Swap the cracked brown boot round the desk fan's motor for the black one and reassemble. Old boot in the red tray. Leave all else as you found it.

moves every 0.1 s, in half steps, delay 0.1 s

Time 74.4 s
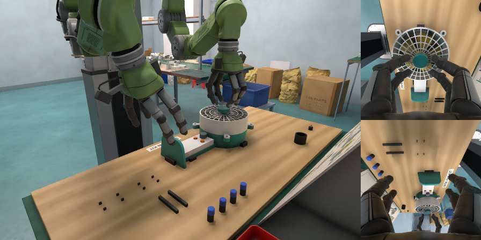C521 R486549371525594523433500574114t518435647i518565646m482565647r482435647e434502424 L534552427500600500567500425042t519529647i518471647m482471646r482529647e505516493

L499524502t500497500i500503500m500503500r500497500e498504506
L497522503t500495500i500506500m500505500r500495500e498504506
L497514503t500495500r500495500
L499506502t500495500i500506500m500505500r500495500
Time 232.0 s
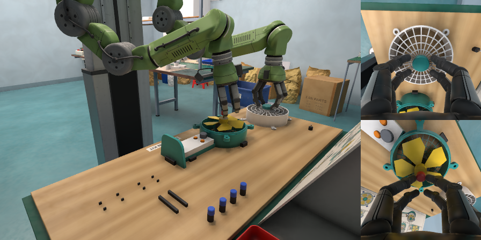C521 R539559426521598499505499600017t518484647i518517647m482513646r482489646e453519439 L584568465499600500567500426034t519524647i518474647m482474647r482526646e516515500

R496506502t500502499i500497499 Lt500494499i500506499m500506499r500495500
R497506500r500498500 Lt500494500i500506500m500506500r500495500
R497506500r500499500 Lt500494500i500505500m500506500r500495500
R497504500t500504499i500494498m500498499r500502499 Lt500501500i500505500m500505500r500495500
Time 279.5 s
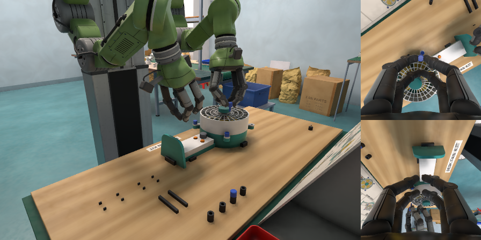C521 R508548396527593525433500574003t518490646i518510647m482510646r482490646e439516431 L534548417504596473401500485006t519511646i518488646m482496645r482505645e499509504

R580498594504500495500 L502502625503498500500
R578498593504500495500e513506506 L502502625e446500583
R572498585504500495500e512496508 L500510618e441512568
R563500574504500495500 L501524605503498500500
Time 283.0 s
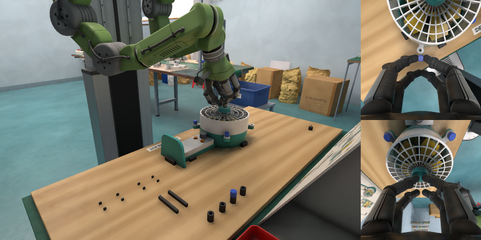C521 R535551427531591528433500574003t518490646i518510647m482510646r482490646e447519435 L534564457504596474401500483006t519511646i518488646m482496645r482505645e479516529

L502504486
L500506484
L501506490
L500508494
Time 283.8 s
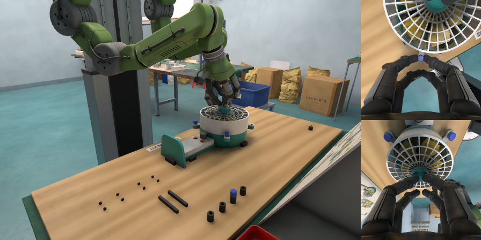C521 R535551427531591528433500574003t518490646i518510647m482510646r482490646e447519435 L535568454504596474401500483006t519510646i518488645m482496645r482505645e481518527

L499514502
L499512502t500480490i500530483m500528482r500472482
Lt500493497i500511496m500511495r500490495
R500502500 Lt500501500i500500501m500499500r500501500
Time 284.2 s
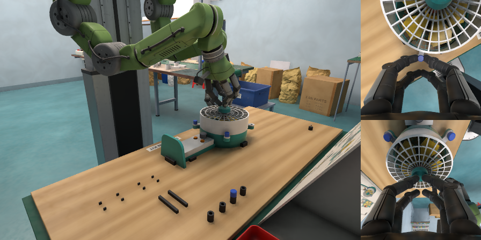C521 R535551427531591528433500574003t518490646i518510647m482510646r482490646e447519435 L535569454505596473401500483007t519511646i518488645m482496645r482506645e481518528

R500506500 Lt500501500i500499500
R500508500 Lt500501500i500498500m500498500r500501500
R499508502 L498502499502500501500t500502500m500498500r500501500
R497508500 Lt500505500i500495500m500494500r500506500
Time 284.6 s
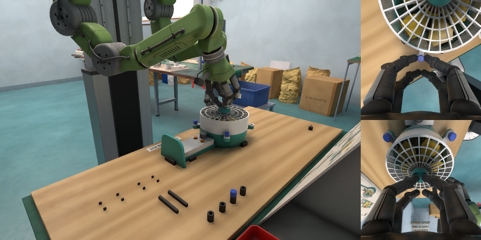C521 R535552427531591528433500574003t518490646i518510646m482510646r482490646e447519435 L535570454504596474401500483012t519513646i518485646m482493646r482508646e481518527

R497508500 L500494500t500506500i500494500m500490500r500509500
Rt501500501 L500488500t500503500
Ri500501501 L500480500i500499500m500494500
L500474500t500498501i500502501m500503501r500498501
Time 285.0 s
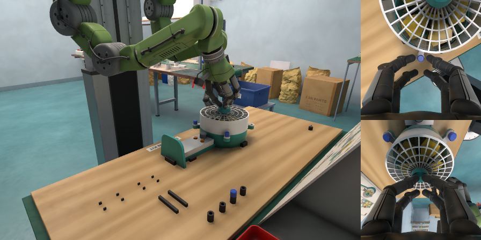C521 R535552427531591528433500574003t518491646i518510646m482510646r482490646e447519435 L535569454504596474401499483022t519518646i518480646m482484646r482516646e481518527

Ri500501501 L500478500t500496501i500504501m500504501
L500486500t500496500i500504500r500496500
Rt501498500 L500492500t500494500i500505500m500506500r500494500
Lt500494500i500506500m500506500r500494500
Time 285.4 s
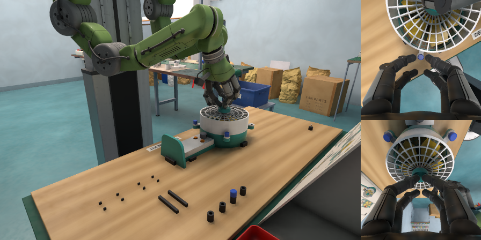C521 R535552427531591528433501574003t518491646i518510646m482510646r482490646e447519435 L535565454504596474401499483015t519514647i518484647m482487647r482513647e482517527

Rt501498501 Lm500506500r500495500
Lt499495500i500505500m500506500r500494500
L500502500t499494500i500506500
L500504500i500506500
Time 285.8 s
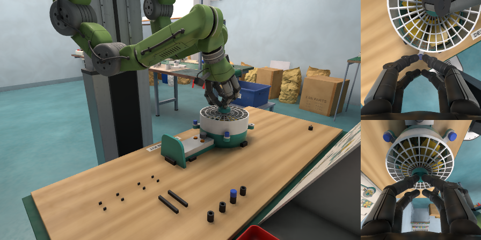C521 R535552427531591528433501574003t519491646i518510646m482510646r482490646e447519435 L535564454504596474401499483002t518508647i518490647m482494648r482508647e482518527

Ri500502501 L498508499i500506500m500502499
L498510499t500494497i500508496m500509495r500490495
L500512500t500495497i500507496m500510496r500491496
Rt500498501 L499516502t500485492i500520489m500524488r500477488
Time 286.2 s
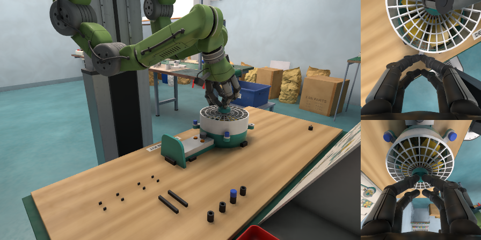C521 R535552427531591528433501574003t519491646i518510646m482510646r482490646e447519435 L535566454504596473401499483000t518505647i518492647m482494647r482506647e481518527

Ri500502502 L499518502t500476486i500534478m500536476r500465477
Rt500498501 L499518502t500471481i500540471m500542468r500459469
Lr500459470
L499506502
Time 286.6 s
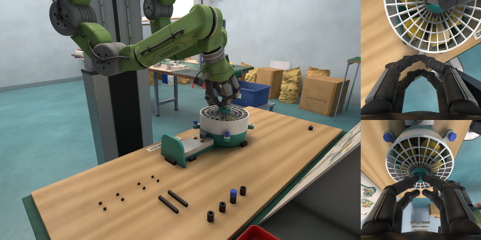C521 R535552428532591528433501574003t518490647i518509647m482510646r482490646e447519435 L535567454504596473401499483000t518505646i518491647m482496647r482505647e481518527

L499498504m500540469
Ri500503501 L499492507t500472482m500540470r500460471
Ri500503501 L496488510t500481488i500530481m500529480r500471481
Ri500503501 L497486513t500499496i500508494m500505494r500494494
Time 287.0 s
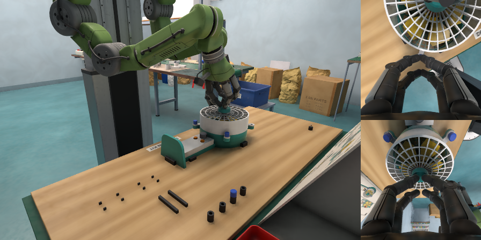C521 R535552427531591528433500574004t518490647i518510647m482510646r482490646e447519435 L535566455504596474401499483000t519503646i518493646m482496647r482505647e481517527

L498490511t500515501i500490500m500487499r500511499
L499494507t500515501i500487501m500486500r500513500
Li500488502
Lm500493501
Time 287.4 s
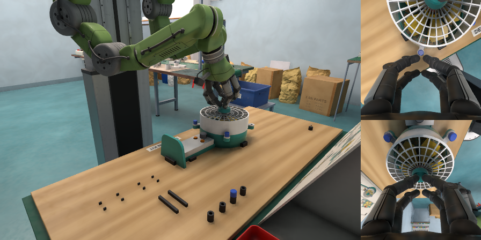C521 R535552427531591528433501574004t518490647i518510647m482510646r482490646e447519435 L534564457504596474401499483016t519517646i518485646m482485646r482515646e479517528

L499500502
hold
Rt501497500
hold
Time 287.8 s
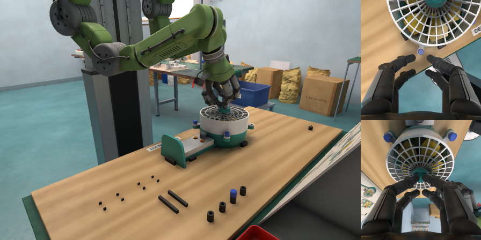C521 R535552427531591528433501574004t519489646i518510646m482510646r482490646e447519435 L534564457504596474401499483022t519519646i518481647m482481647r482518646e479517528

Rt501498501
Ri500503502
Rt500501500i500497500m500496499r500504499
Rt500505498i500491497m500491497r500509497
Rt500507497i500489496m500490496r500510496 L501500498
Rt500504498i500494497m500495497r500505497
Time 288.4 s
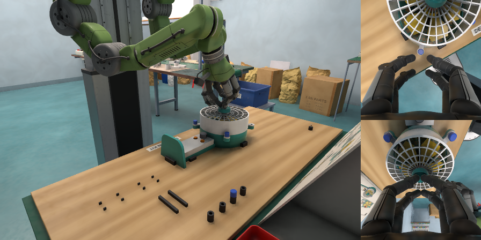C521 R535552427531591528433501574000t519492645i518505645m482506645r482494645e447519435 L534565457504596474401499483022t519519646i518481647m482481647r482518646e479517528

Rt500502500i500499499m500498499r500503499 L500500500
Rt500500501i500501500m500499500r500501500
Rm500499500
Rm500499500r500501500
R497502503t500499501i500501501m500501500r500499500 L499490502
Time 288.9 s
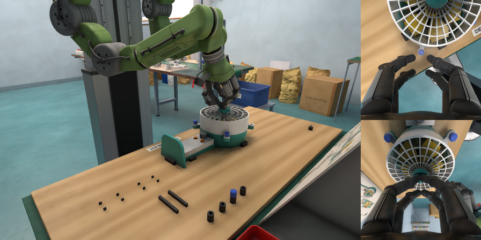C521 R535552427532591528433501574000t518493645i518507645m482507646r482493646e447519435 L534565457504596474401499483022t519519646i518481647m482481647r482518646e479517528

R496492502 L500472500501500498500
R488482492 L498452490
R477474475t500498501i500503501m500502501r500498501 L494438473
R457478455499500502500 L492444445
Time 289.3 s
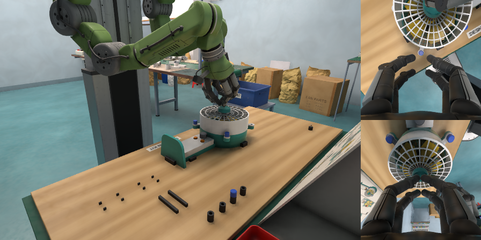C521 R533549425531591528433500574001t518491647i518508646m482508646r482492646e446518434 L534555454504597474401500483022t519519646i518481647m482481647r482518646e483515526

R438488432499500504500t500499500 L492468413
R427496417499500504500i500501500m500501500 L489486392500502500500
R422502410497500503500 L488494380
R419504410496500505500 L486498376
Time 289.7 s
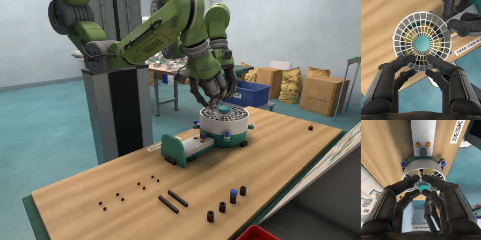C521 R518547407530592527433500574004t518490647i518510647m482510647r482491647e440517432 L533551432505597475401500484022t519519646i518481647m482481647r482518646e496517511

R418504412 L486498376498502499500
R418504412496498505500 L487498379
R421502412496498505500 L488498380497502500500
R422502413496500505500 L489502379
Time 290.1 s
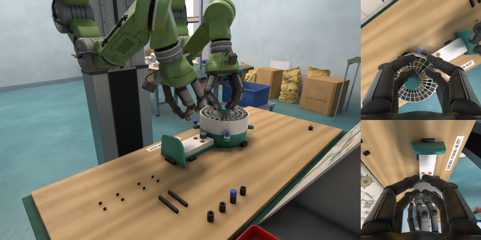C521 R501548387528593525433500574004t518490647i518510647m482510647r482490647e436514428 L530551404505597476401501485022t519519646i518481647m482481647r482518646e504515489

R427502417496500505500 L488506380497502500500
R438502432496500505500 L488518383
R454502452 L491534389497502500500
R473500473 L493548393
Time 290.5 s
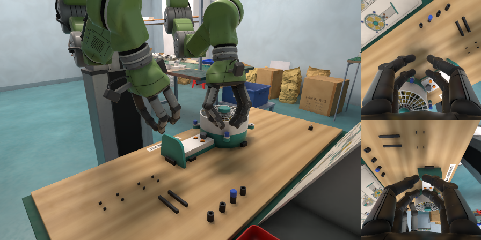C521 R488549372526594524433500574004t518490647i518510647m482510647r482490647e435510423 L528555378504597476401501486022t519519646i518481647m482481647r482518646e507510467

L492556397
R499498502 L491556410494502500500
L496550432
L499540456
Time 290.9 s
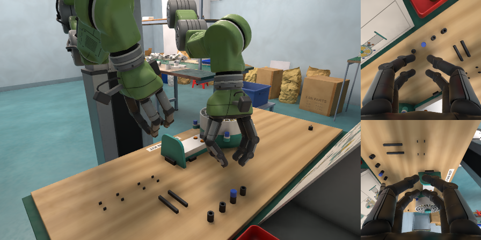C521 R486549370526594523433500574004t518490647i518510647m482510647r482490647e435509422 L526567358504597476401501487022t519519646i518481647m482481647r482518646e509501449

L500528476
L501518490
L501512498
L502506501
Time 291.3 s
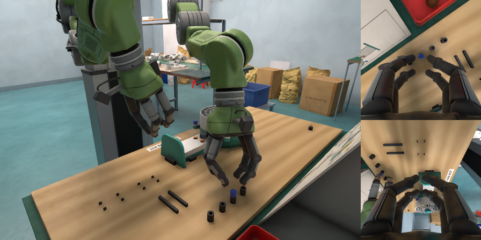C521 R486549371526594523433500574004t518490647i518510647m482510647r482490647e435509422 L526572354504597475401500487022t519519646i518481647m482481647r482518646e509498445

L502504501
L502502501
hold
L500500503
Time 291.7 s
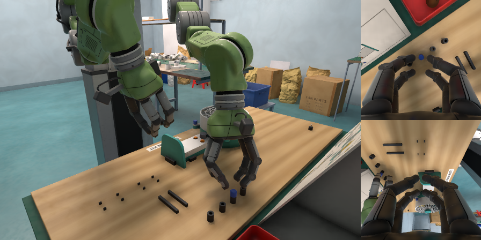C521 R486549370526594523433500574004t518490647i518510647m482510647r482490647e435509422 L526573353504597474401500487022t519519646i518481647m482481647r482518646e509497444

hold
L500498503
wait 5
R502500504 L500496506
hold
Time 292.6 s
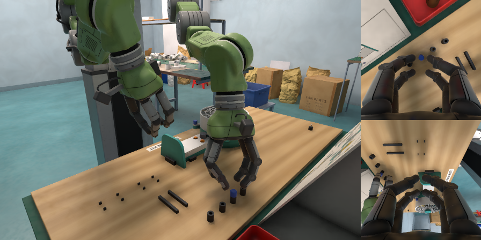C521 R486549371526594523433500574004t518490647i518510647m482510647r482490647e435509422 L526573353504597474401500487022t519519646i518481647m482481647r482518646e509497444

L500496506
hold
R500498503
hold
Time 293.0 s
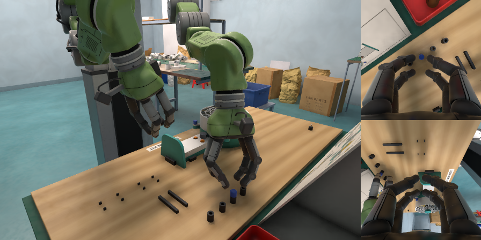C521 R487549371526594523433500574004t518490647i518510647m482510647r482490647e435510422 L526572354504597474401500487022t519519646i518481647m482481647r482518646e509498445

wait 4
L499504504
L499510504
R500498503 L500516503
L499518502
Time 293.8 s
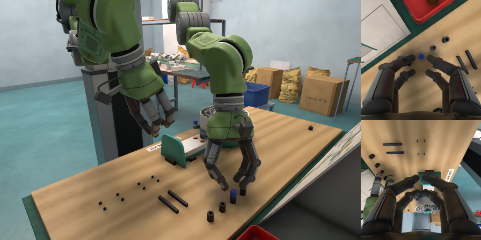C521 R487549371526594523433500574004t518490647i518510647m482510647r482490647e435510422 L526575354504597474401500487022t519519646i518481647m482481647r482518646e509498444

L499516504
L500510503
hold
hold
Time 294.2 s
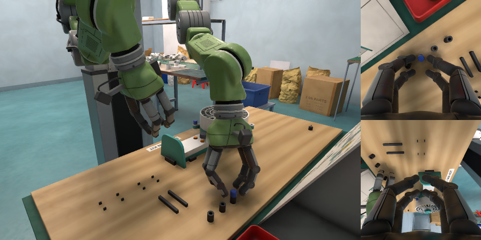C521 R487549371526594523433500574004t518490647i518510647m482510647r482490647e435510422 L526578354504597474401500487022t519519646i518481647m482481647r482518646e510497443

hold
Lt500498500i500503500m500503500r500498500
Lt500496500i500505500m500505500r500496500
Lm500505500r500496500
Lt500496500i500505500m500505500r500496500
Lt500496500i500505500m500505500r500496500
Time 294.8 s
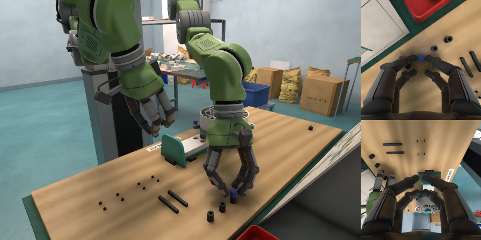C521 R487549371526594523433500574004t518490647i518510647m482510647r482490647e435510422 L526578354504597474401500487014t519515646i518485647m482485647r482515646e510497443

Lt500496500i500505500m500505500r500496500
Lt500501500i500500499m500505500r500496500
Li500500499m500505500r500495500
Lm500505500
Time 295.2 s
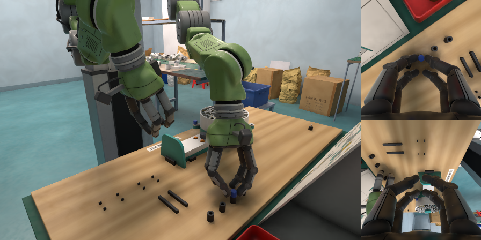C521 R487549371526594523433500574004t518490647i518510647m482510647r482490647e435510422 L526578354504597474401500487012t519514647i518487647m482491647r482511646e510497443

Lm500504500r500495500
Li500501500m500501499r500499500
Lt500489495i500516493m500516491r500485492
Lt500478490i500530484m500530481r500471482
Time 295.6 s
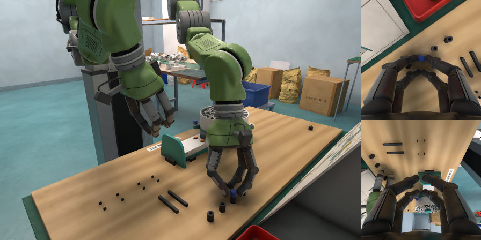C521 R487549371526594523433500574004t518490647i518510647m482510647r482490647e435510422 L526578354504597474401500487012t519515646i518487646m482494647r482508647e510497443

Lt500472485i500538475m500538472r500463473
Lm500536473
hold
hold
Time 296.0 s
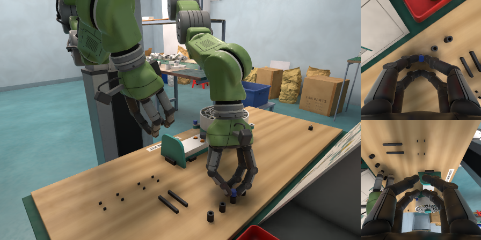C521 R487549371526594523433500574004t518490647i518510647m482510647r482490647e435510422 L526578354504597474401500487006t519512645i518489645m482497645r482506645e510497443

L499492504
L499484504
L499472507500490500500
L501460511500474500500
L500456518500452500500
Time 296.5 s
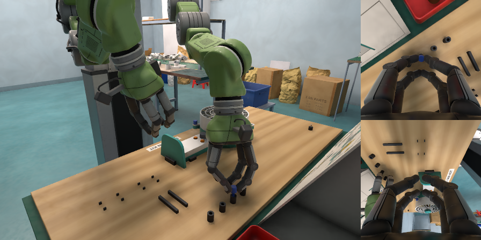C521 R487549371526594523433500574004t518490647i518510647m482510647r482490647e435509422 L526573354505597475402500481006t519512645i518489646m482497645r482506645e508499446

L499454523500434500500
L500452524500422500500
L502454525502414501500
L506464529502410501500
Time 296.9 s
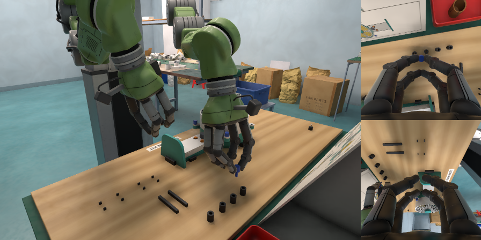C521 R487549371526594523433500574004t518490647i518510647m482510647r482490647e435509422 L526563359517597480424499435006t519512645i518489645m482497645r482506645e505500448

L513472533501410498500
L520484541501410498500
R503498505 L523492547501410498500
R514498520 L529498549503410500500
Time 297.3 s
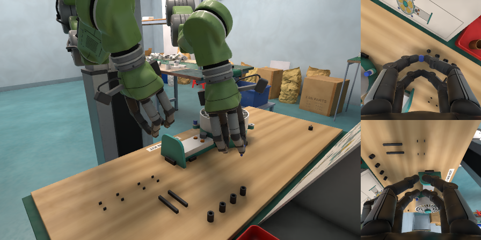C521 R487549371526594523433500574004t518490647i518510647m482510647r482490647e435510422 L530559367525597495482499402006t519512645i518489645m482497645r482506645e505499447

R529498539 L533498550502410501500
R551498561501500498500 L536498553500412500500
R569496579504500498500 L537500554501412498500
R577496591504500498500 L540500554503410500500
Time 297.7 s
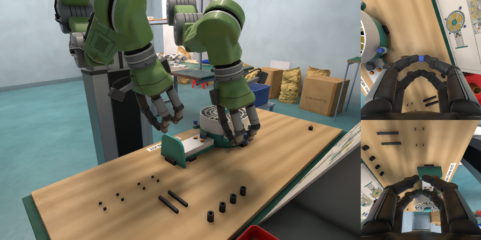C521 R495549380526594524433500574004t518490647i518510647m482510647r482490647e436513427 L537559378523597511547499412006t519512645i518489645m482497645r482506645e509499447

R580496594503500497500 L542498555502410501500
R581498595504500495500 L543498557502412501500
R581498595504500495500 L546498559503412500500
R581496595502500494500 L546498562501412498500
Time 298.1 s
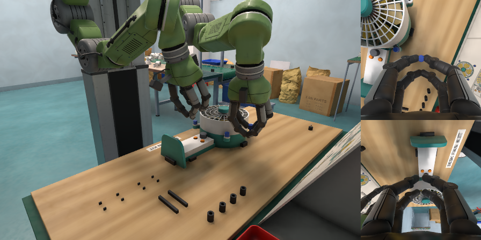C521 R513548401527593526433499574004t518490647i518510647m482510647r482490647e440517431 L545559390510597523592500462006t519512645i518489645m482497645r482506645e517499450

R578496593502500494500 L544500565500412500500
R572498587504500495500 L544500568502412501500
R563500577 L546498569502412501500e537510540
R544506552503502497500e514500505 L543502567500414500500e531504546
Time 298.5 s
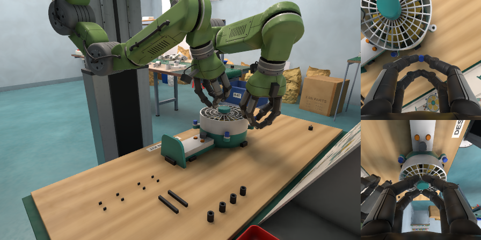C521 R529548421529592527433499574004t518490647i518510647m482510647r482490647e446518434 L555559404493597524596500528006t519512645i518489645m482497645r482506645e525503459

R528508532e512510505 L537506561500414500500e526504547
R514508518e508512499 L529510555502412501500e521510545
R506506508e503506500 L524514548502414501500e514518544
R502504504e500500500 L518514543503420500500e507526543
